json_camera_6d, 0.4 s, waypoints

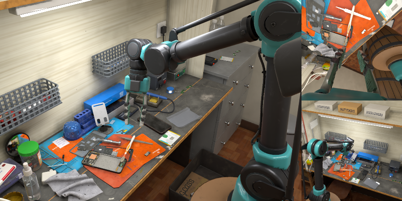R -59 71 1044, -9 97 24, 98 13 -14, 40. Camera 795, 2 -84 -53
{"arm": {"position": [-0.059, 0.071, 1.044], "rotation": [0.161, -0.223, 0.961, 0.983, 0.125, -0.136], "gripper": 0.040}}

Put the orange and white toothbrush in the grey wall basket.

{"arm": {"position": [-0.088, 0.141, 1.130], "rotation": [0.227, -0.159, 0.961, 0.967, 0.153, -0.203], "gripper": 0.035}}
